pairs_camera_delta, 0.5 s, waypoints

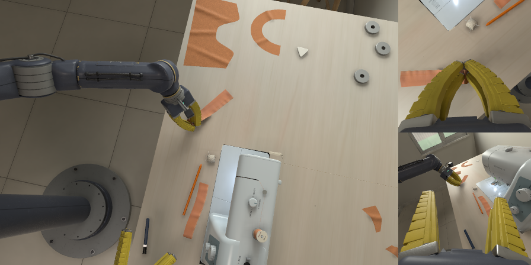R -128 290 751, 43 -79 44, 78 57 26, 110. L -20 -25 1009, 39 60 69, -75 65 -15, 1. Camera 1014, 0 -23 -97

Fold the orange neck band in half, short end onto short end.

R: position x=+0 y=+0 z=+0 rotation rx=+0.0 ry=+0.1 rz=+0.0 grip=+1 | L: position x=-55 y=+33 z=-54 rotation rx=-0.4 ry=+0.4 rz=-0.5 grip=-1
